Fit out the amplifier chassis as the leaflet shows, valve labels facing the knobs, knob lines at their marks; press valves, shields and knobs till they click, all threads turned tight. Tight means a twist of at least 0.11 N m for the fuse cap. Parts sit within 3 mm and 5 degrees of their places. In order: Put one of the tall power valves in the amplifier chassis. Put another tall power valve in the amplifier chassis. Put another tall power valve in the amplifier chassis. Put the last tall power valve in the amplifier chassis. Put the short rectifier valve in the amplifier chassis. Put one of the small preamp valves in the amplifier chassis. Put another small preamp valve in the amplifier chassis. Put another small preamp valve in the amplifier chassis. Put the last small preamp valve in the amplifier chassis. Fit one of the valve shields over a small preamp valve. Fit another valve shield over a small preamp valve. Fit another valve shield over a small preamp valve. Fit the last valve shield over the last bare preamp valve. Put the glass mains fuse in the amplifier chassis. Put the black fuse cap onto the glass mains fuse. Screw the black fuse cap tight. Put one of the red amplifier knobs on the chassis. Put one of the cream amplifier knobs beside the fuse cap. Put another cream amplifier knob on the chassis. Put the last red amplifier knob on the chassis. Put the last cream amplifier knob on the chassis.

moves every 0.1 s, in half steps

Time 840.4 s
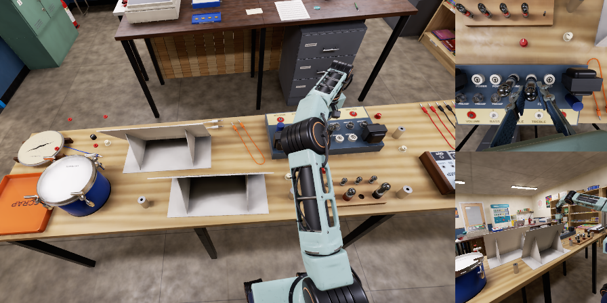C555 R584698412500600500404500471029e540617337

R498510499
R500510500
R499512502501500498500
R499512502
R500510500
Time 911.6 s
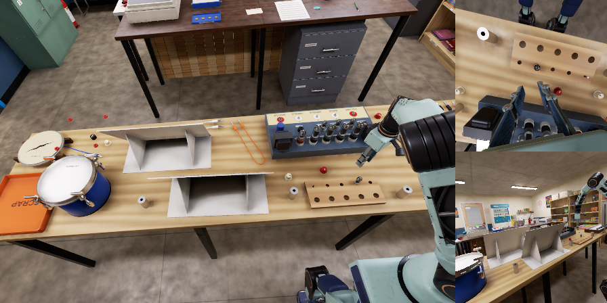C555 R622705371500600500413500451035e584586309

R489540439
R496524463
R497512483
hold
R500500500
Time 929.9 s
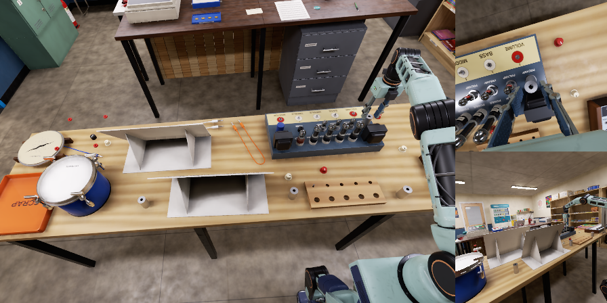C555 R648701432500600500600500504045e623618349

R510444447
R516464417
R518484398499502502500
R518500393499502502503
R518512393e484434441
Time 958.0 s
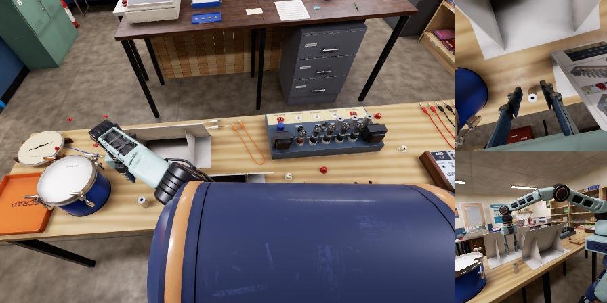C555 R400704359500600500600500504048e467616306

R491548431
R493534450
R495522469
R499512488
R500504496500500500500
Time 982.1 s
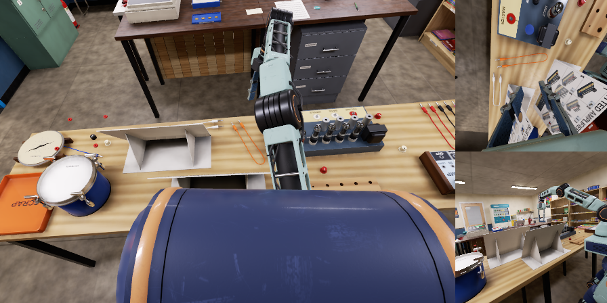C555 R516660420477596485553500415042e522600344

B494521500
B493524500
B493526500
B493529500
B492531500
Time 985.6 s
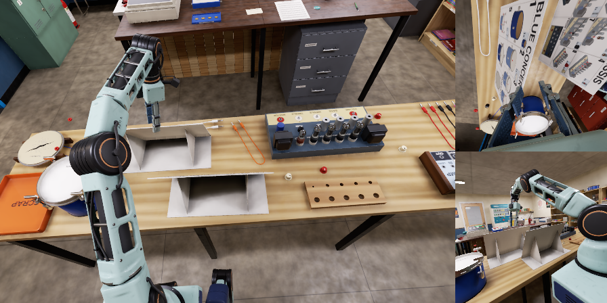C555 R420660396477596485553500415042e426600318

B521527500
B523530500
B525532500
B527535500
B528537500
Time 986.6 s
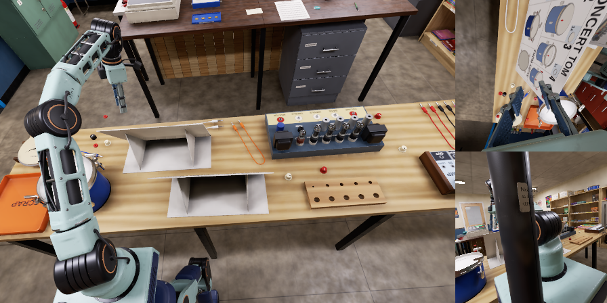C555 R381660423477596485553500415042e388600345

B524532500
B522528500
B520525500
B517521500
B513517500
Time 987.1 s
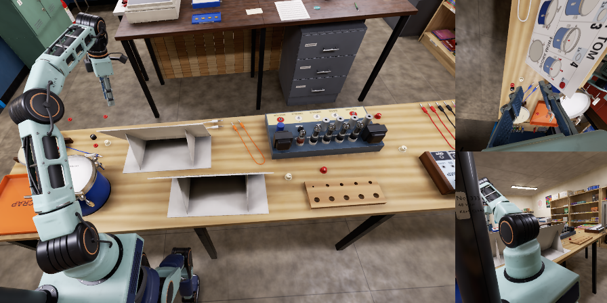C555 R367661433477596485553500415042e373600355

B509512500
B506508500
hold
hold
hold
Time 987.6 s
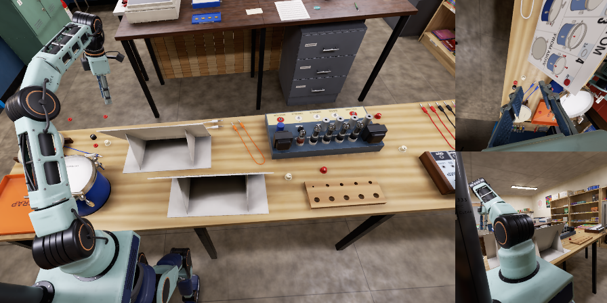C555 R364660435477596485553500415042e369600358

hold
hold
R486506502
R471514504
R447532504
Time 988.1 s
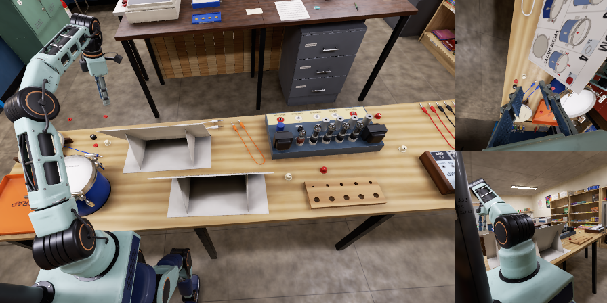C555 R360662435477596485553500415042e368601358

R430550502
R418560501
R416560504
R416564509
R421568511
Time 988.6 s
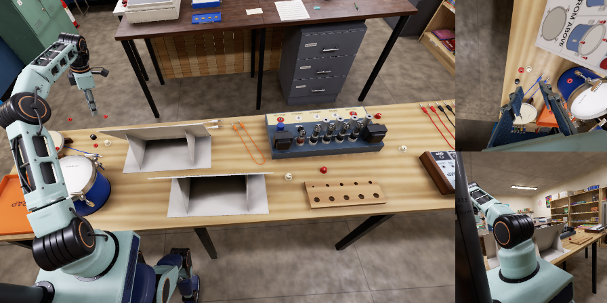C555 R338679436477596485553499415042e358606359

R426574516
R431576518
R433580519
R436580518
R437584516
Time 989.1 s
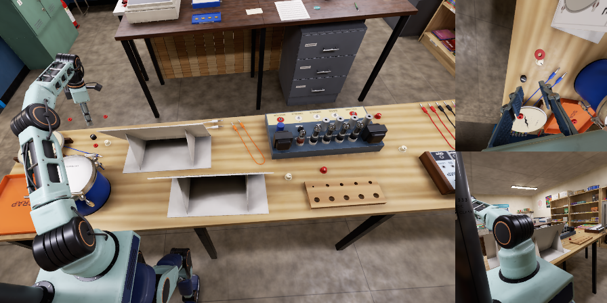C555 R320700441478596484553499415042e351622365

R439584515
R446584510
R454578504
R469560501
R484538497
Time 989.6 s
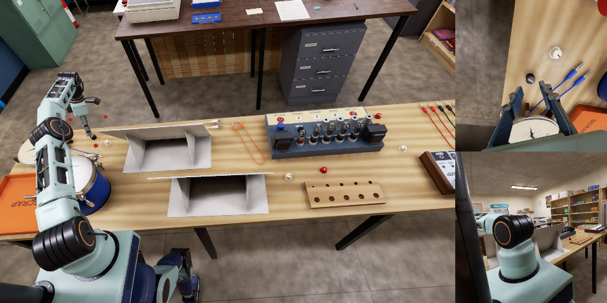C555 R308720442478596485553499415042e348641369

R495516496501500503500
hold
R500500500
hold
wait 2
R505516503
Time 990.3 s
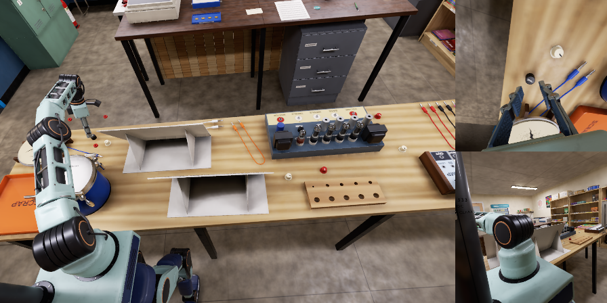C555 R308721442477596485553500415042e347640368

R508532502
R508542502
R504536502
R501522503
R500508500
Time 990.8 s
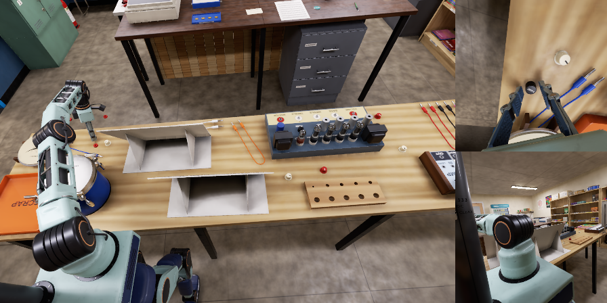C555 R309730442477596485553499415042e348645369

hold
R498498499502500501474
hold
hold
hold
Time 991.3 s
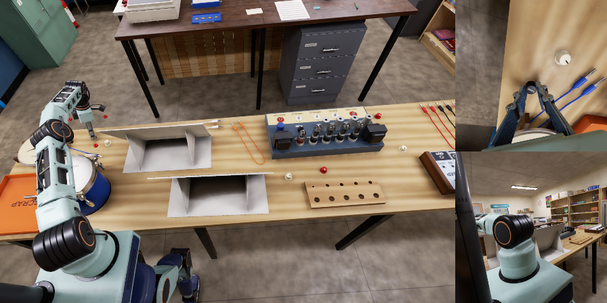C555 R309730442476596486553500415025e347643369

hold
hold
hold
hold
R500486500
R503466499
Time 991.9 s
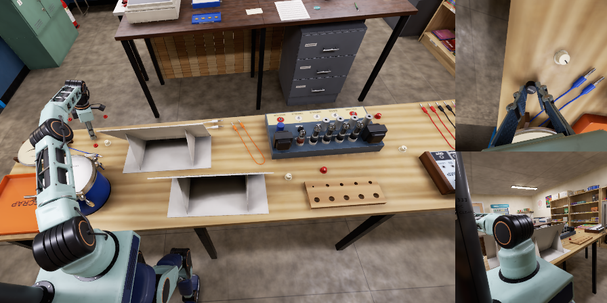C555 R309728442476596486553500415024e347643369

R514438493500498500500e492454489
R529418485498494499500
R542408478499492497500
R555414473499492497500
R563418470498490499500
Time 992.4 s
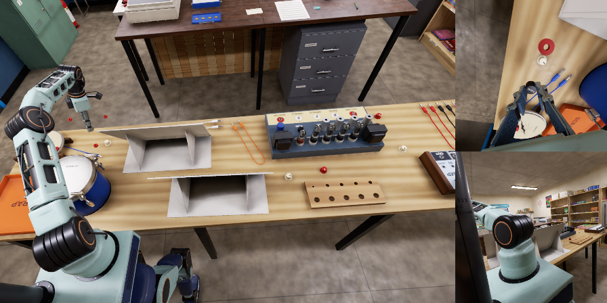C555 R319706437477596485558501418024e346623363

R570422469498488499500
R574424471498486499500
R575426474498484499500
R577428477497484496500
R581430483497482496500
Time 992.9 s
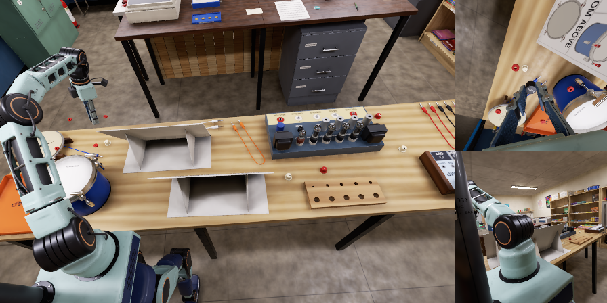C555 R339686430480596482568500427024e354605356

R581430492498478499500
R584430500498474499500
R582434504498472499500
R583434507498470499500
R583434507498474499500
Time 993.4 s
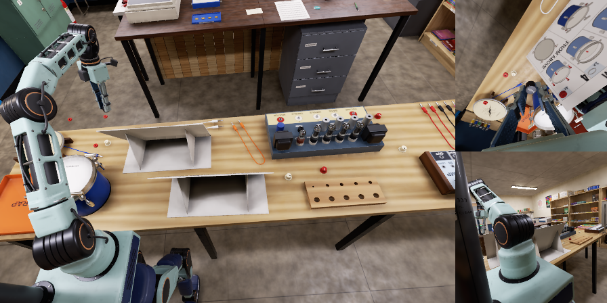C555 R361667430485596477584500446024e365602358

R576440503498480499500
R555456502499488497500
R533472500
R515488501
hold
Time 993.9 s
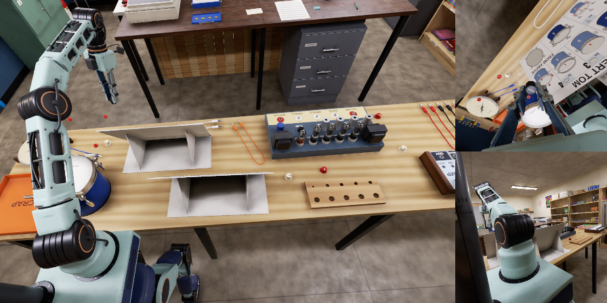C555 R372658431488596476588499452024e373603361

hold
hold
hold
B497497500
B492493500
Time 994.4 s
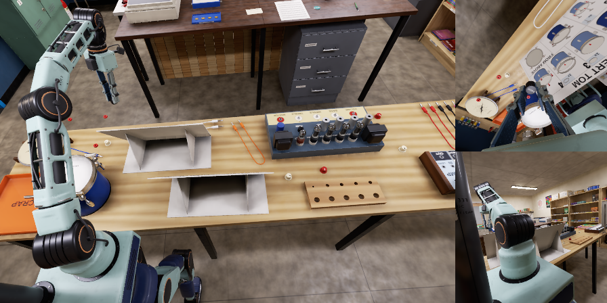C555 R373658430488596475588499452024e374604361

B487488500
B482483500
B477478500
B473475500
B470472500
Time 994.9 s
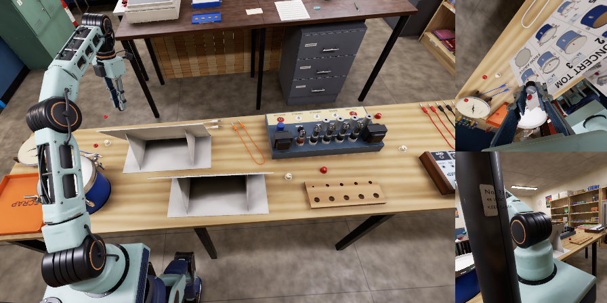C555 R384658419488596476588499452024e384604351

B467468500
B464466500
B462464500
B461463500
B461463500
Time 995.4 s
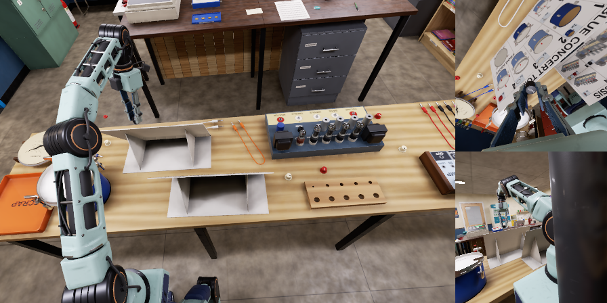C555 R405658400488596476588499452024e403604332

B461463500
B463465501
B464466501
B467469500
B469471500
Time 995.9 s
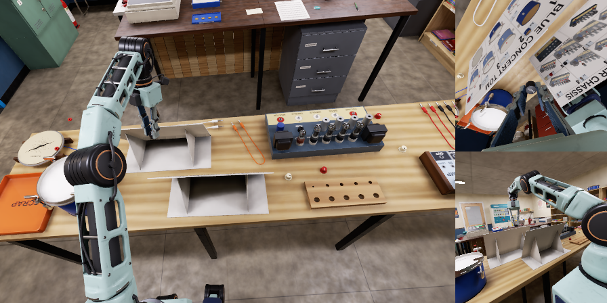C555 R424658381488596476588499452024e423604313

B474475500
B478479500
B482484500
B487489500
B492493500
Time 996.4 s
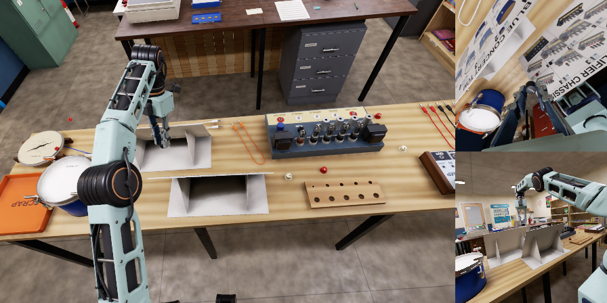C555 R434658372488596476588499452024e434604302

hold
B502497500
B505494500
B506489500
R502500501499500502500 B508485500
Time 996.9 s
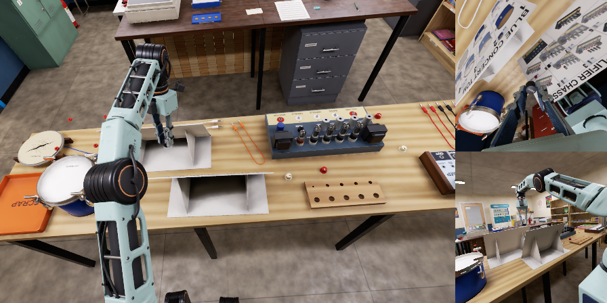C555 R437658374488596476588499453024e437604303

B511482500
B513479499
B515475499
R503500499 B516472500
B518469500
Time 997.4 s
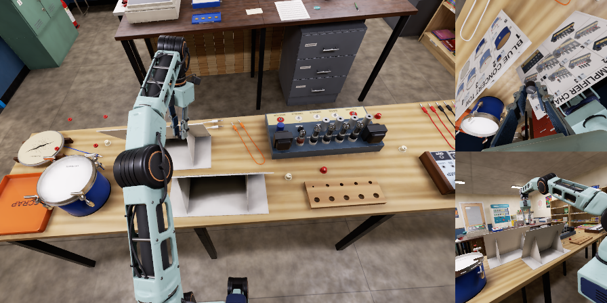C555 R450658382487596475588500452024e450604312

B520467500
B521466500
B522464500
B523462499
B524461499
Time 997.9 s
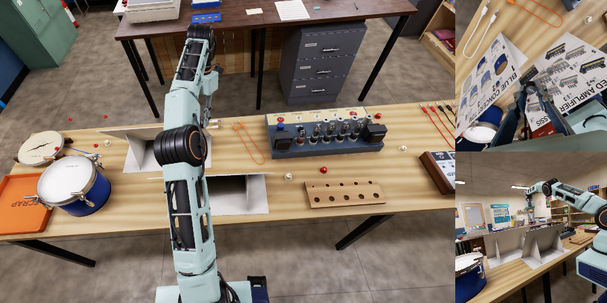C555 R469658395487596475588500452024e468604324

B524461499
B523462500
B523462500
B523463500
B522464499
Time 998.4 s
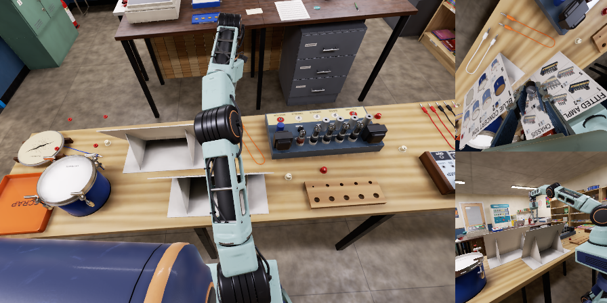C555 R489658409487596475588500452024e488604338

B521465499
B520467500
B518470500
B517473500
B515476500
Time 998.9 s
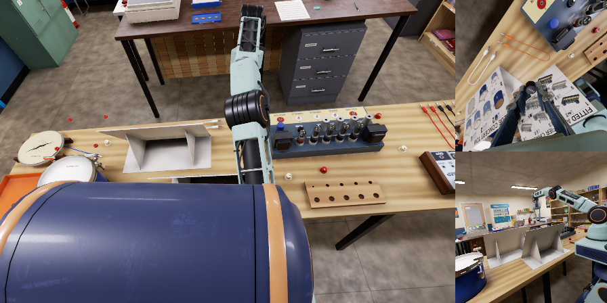C555 R506658420487596475588500452024e505604349

B512479500
B510482500
B508486499
B506490499
B504494500
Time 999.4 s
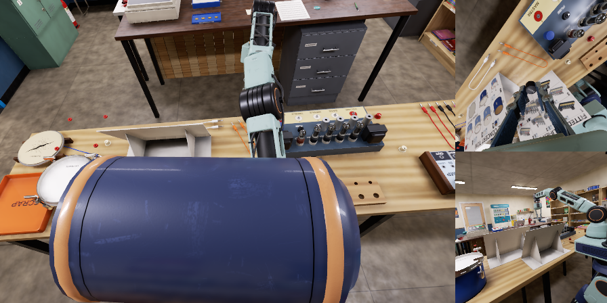C555 R513658425487596475588500452024e514604355

hold
hold
hold
hold
R502502501
R513510502
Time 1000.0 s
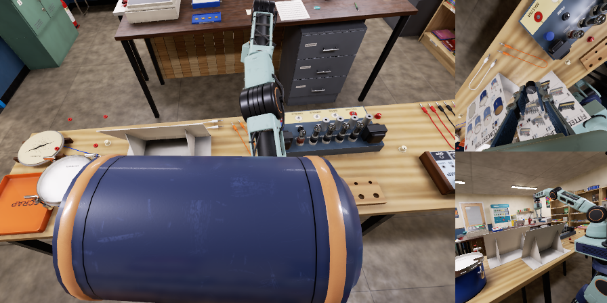C555 R514658425487596475588500452024e514604355

R528522502
R552540503
R571556505
R582566506
R584568505
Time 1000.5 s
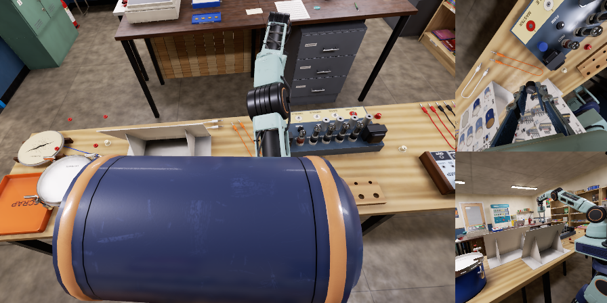C555 R528670426486596475588500452024e520606357

R583566507
R586568506501498498500
R585568507
R586568506
R586566506
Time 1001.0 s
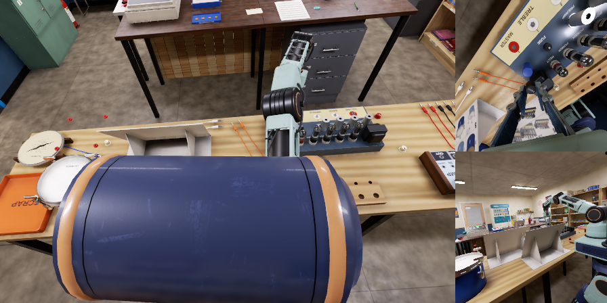C555 R551689427487596475588500453024e531614362

R584568505
R582566506
R574560507
R557546505
R537532502
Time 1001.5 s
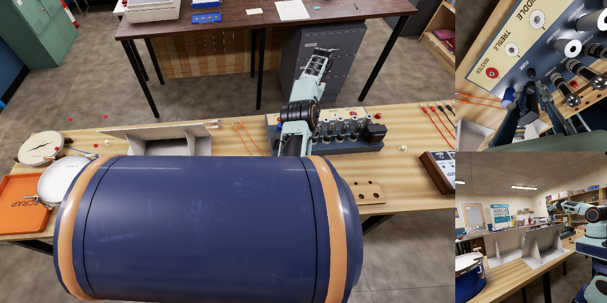C555 R571705428487596475588500452024e545629366

R517514501
hold
hold
hold
hold
R501500507
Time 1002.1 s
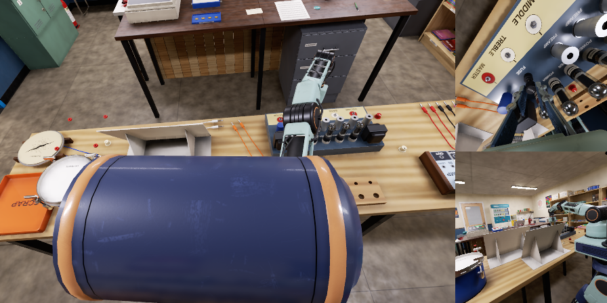C555 R573707429487596476588500452024e546631366

R500500513
hold
hold
hold
hold
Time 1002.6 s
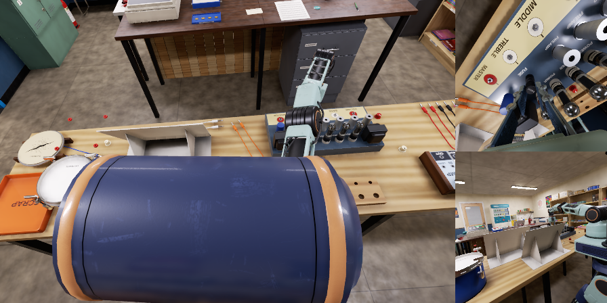C555 R574707430487596476588500452024e548635367

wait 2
R500502500
R500506500
R500510500
R500512500
R500512500
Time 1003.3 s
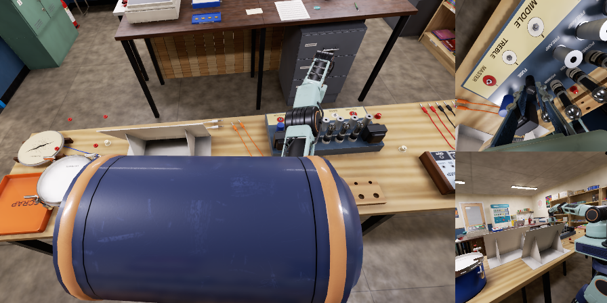C555 R574709430487596476588500452024e548636367

R500512500
R500512500
R500510500
R500512500
R499518502
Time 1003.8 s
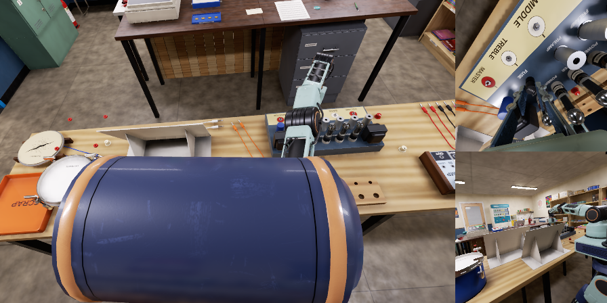C555 R574710430487596476588500452024e548636367

R500502500500500500490
hold
hold
hold
hold
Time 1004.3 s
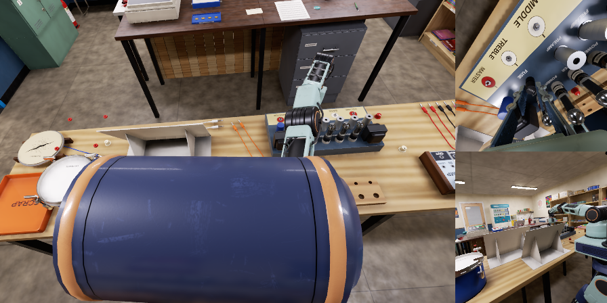C555 R574710430486596476588501452024e548636367

hold
R499502502498500499514
hold
R500500500
hold
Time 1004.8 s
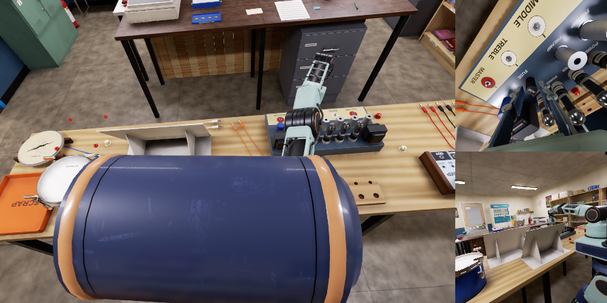C555 R574711430487596475588500452038e548637367

hold
hold
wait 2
R499500502509500495500
R500500500518500491500
R499496497527498486500
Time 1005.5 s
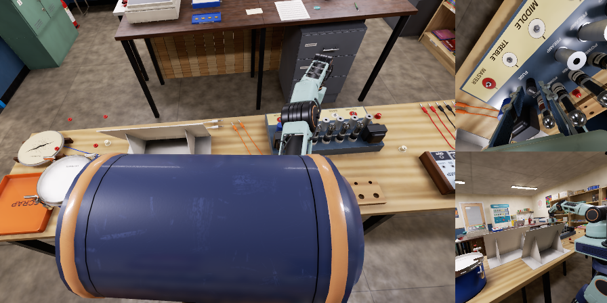C555 R573711430490598481588500452038e542627365

R501500498533498482500
R499500497529484485500
R497498496515456492500
R501500498504432497500
R502502501498422499500
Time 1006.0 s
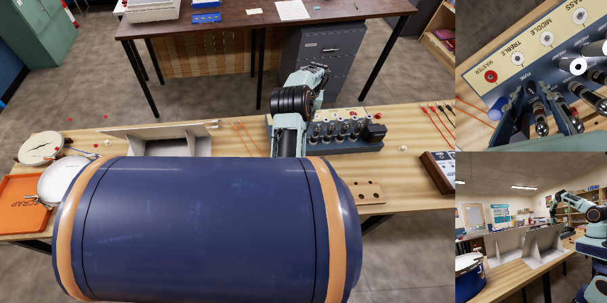C555 R573711430500600500598500480038e534608358

R500498500498416499500
R500498500498416499500
R501500498498416499500
R500502500500416500500
R500500500500416500500e515496496
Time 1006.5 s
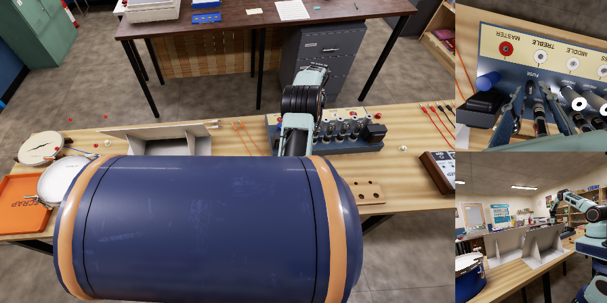C555 R573711430500600500583500556038e540606356

R502500501498416499500
R500500500498416499500
R500500500498416499500
R500500500500416500500
R500500500500414500500
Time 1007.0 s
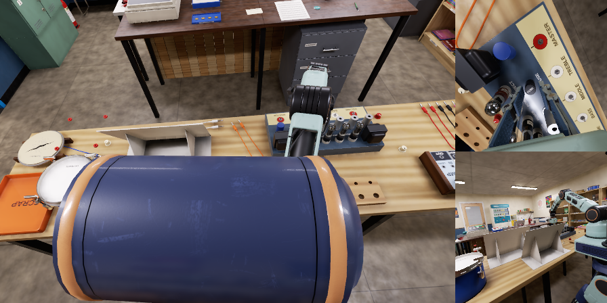C555 R573711430500600500518500598038e544605355

R500500500498416499500
R500500500498414499500
R500502500498416499500
R501500498500416500500
R500500500499416502500
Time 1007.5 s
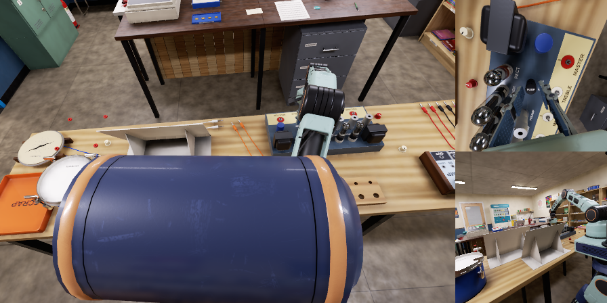C555 R573711430500600500442500581038e550605353

R500500500498416499500
R500502500498422499500
R500502500500432500500e531506491
R502500501500454500478e536508489
R503500499500480500500
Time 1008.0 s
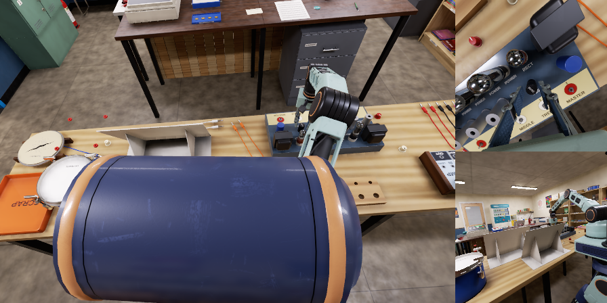C555 R573711430500600500404500529037e558607350

hold
R500500500
hold
hold
hold
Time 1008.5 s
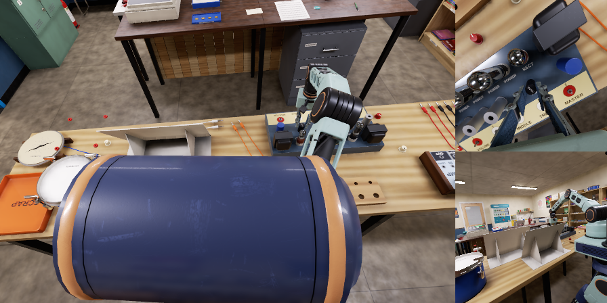C555 R573711430500600500404500527025e558607350

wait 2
R503502499
R503506499e512506499
R503510499e516508499
R503514499e511508501
R503520499
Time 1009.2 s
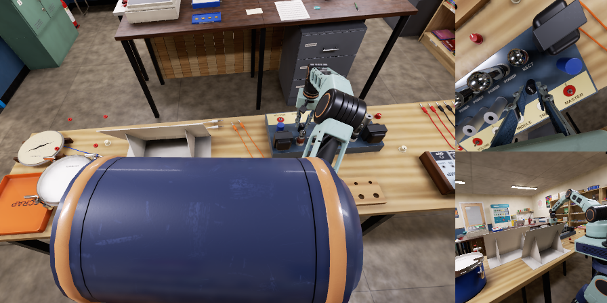C555 R573711430500600500404500527025e560608350

R502502501500500500500
hold
hold
hold
hold
hold
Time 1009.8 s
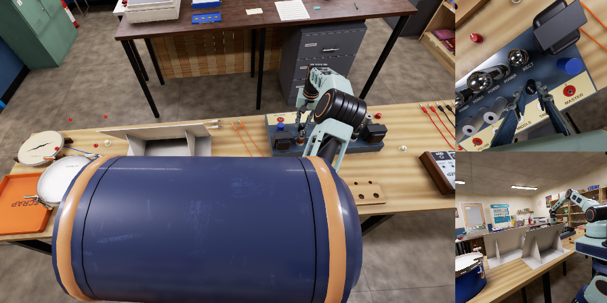C555 R573711430500600500404500527025e560607350

R503502499500524500500
R503502499500552500500
R501502498500580500500
R502502496502600501500
R502502496502610501500
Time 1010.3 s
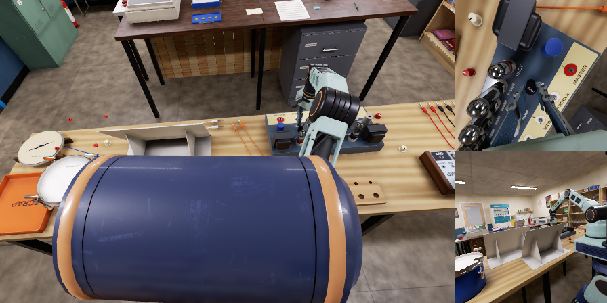C555 R573711430500600500440500580025e557606351

R499502497502612501500
R499502497500612500500
R499502497502610501500
R497502496502612501500
R496502498502612501500
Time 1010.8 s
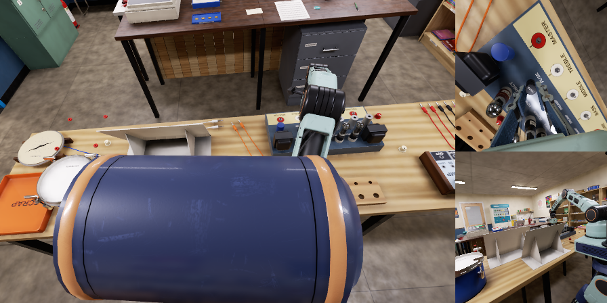C555 R573711429500600499540500592025e550605353

R496502498502610501500
R496502498502610501500
R496502500502610501500
R496502500502610501500
R495502502503612499500e464502511
